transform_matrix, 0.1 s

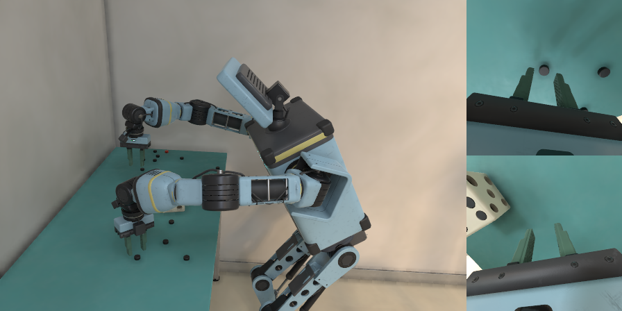R 638 -201 154, 1 0 -100, 98 -22 1, 36. L 607 214 39, -1 0 -100, -87 -50 1, 36. Base. Camera 477 1219 786, -15 -91 -39, -99 14 5
right matrix: 0.218 0.976 0.010 0.638 0.976 -0.218 0.002 -0.201 0.004 0.010 -1.000 0.154; gripper: 0.036
left matrix: 0.500 -0.866 -0.011 0.607 -0.866 -0.500 0.002 0.214 -0.007 0.009 -1.000 0.039; gripper: 0.036
base: 0.000 0.000 0.000

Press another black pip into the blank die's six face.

right matrix: 0.218 0.976 0.010 0.638 0.976 -0.218 0.002 -0.201 0.004 0.009 -1.000 0.153
left matrix: 0.500 -0.866 -0.011 0.606 -0.866 -0.500 0.002 0.215 -0.007 0.009 -1.000 0.024
